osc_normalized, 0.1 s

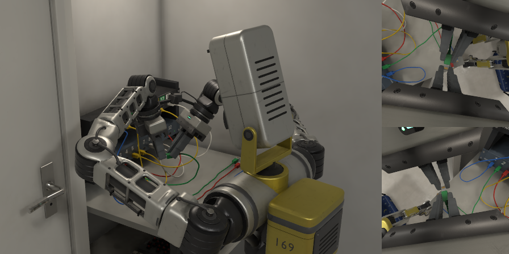R 389 -81 203, 30 57 -77, 88 -47 0, 13. L 406 -47 206, -10 -21 -97, -88 47 -1, 10. Base. Camera -525 983 832, 58 -73 -37, -78 -63 0

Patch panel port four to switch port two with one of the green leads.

[0.000, 0.000, 0.000, 0.000, 0.000, 0.000, 1.00, 0.001, -0.003, 0.000, 0.000, 0.000, 0.000, 0.99, 0.000, 0.000, 0.000]
